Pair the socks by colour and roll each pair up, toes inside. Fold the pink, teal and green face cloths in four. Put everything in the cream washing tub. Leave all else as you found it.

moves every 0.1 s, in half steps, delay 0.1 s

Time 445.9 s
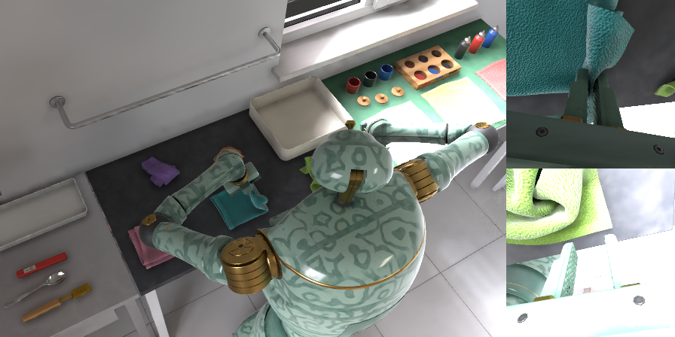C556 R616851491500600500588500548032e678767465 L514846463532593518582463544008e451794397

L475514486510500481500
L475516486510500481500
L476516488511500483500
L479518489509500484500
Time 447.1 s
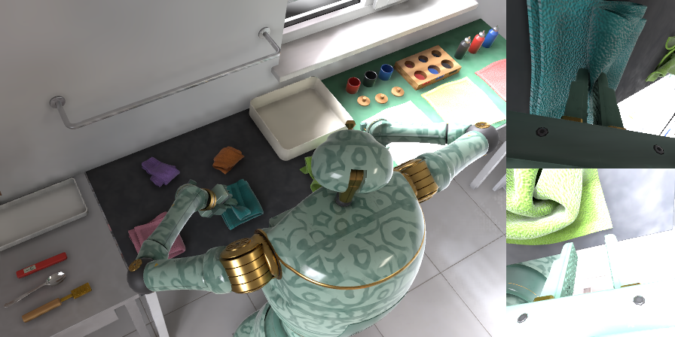C556 R616851491500600500588500548032e678767465 L502856457561572534563430534008e447803371

L500500500500500500500
hold
hold
L504494500500500500511
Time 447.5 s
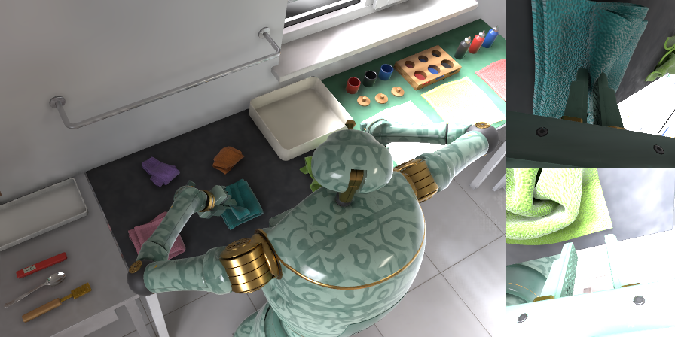C556 R616851491500600500588500548032e678767465 L502857457561571534563430534008e447803370

L507490502500500500522
L510490503
L508492503500500500511
L508490503
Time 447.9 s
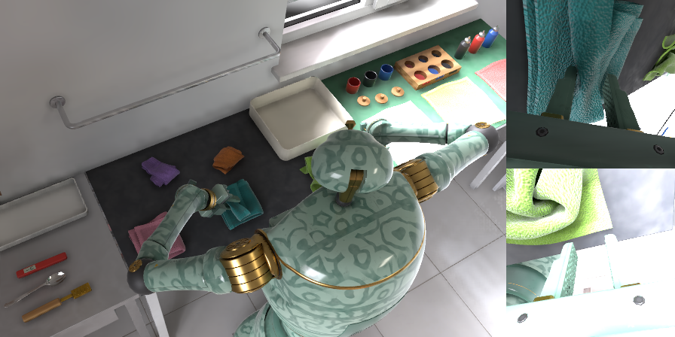C556 R616851491500600500588500548032e678767465 L503855457561571534563430534030e447803371

L508490505500500500511
L508490505
L508490503500500500511
L510490503
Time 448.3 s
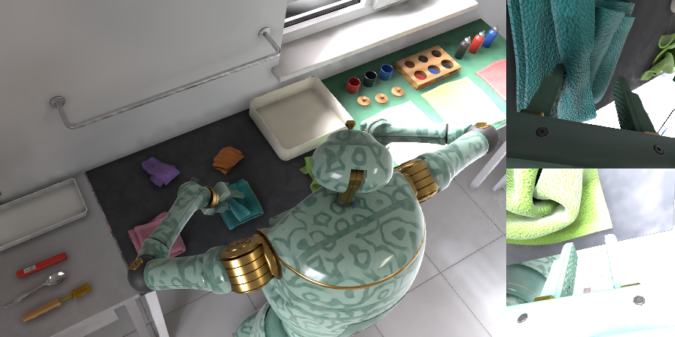C556 R616851491500600500588500548032e678767465 L505854458561571534563430534052e447803372

L510490503
hold
hold
hold
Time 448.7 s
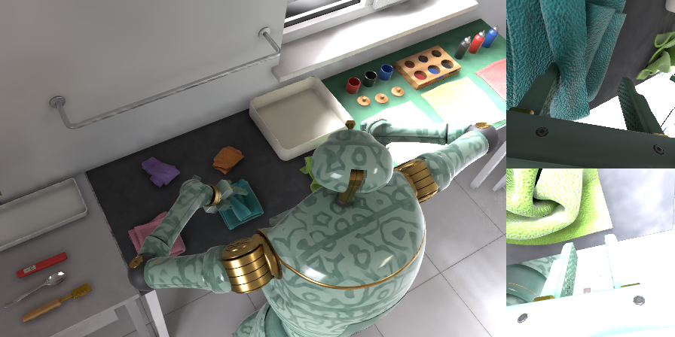C556 R616851491500600500588500548032e678767465 L506852459561571534563430534063e447802373

hold
L500500500496502506500
L501502502492502512500
L501504504488500520500
L501504504485500527500
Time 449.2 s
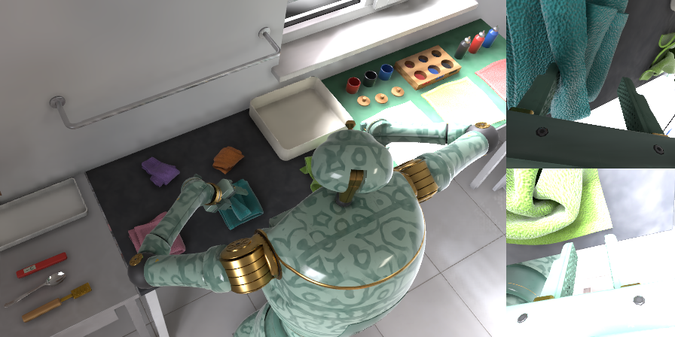C556 R616851491500600500588500548032e678767465 L506852459559574532566433535063e447802375

L500504504482500531500
L499504503482500532503
L499504503482500532500
L498504505482502531500
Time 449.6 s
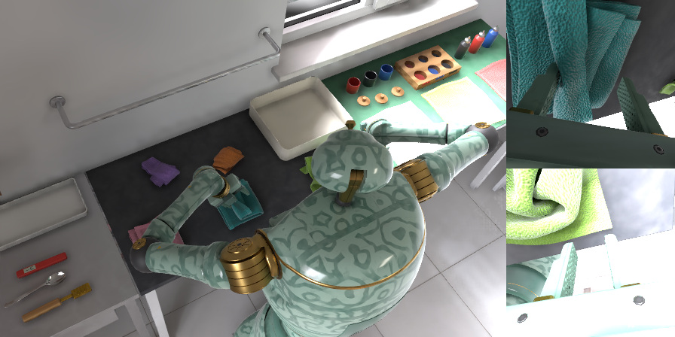C556 R616851491500600500588500548032e678767465 L506853460542588522577453542066e448798385

L496506506482502531500
L496506506484500532503
L496506506484500532500
L495506504484500530500
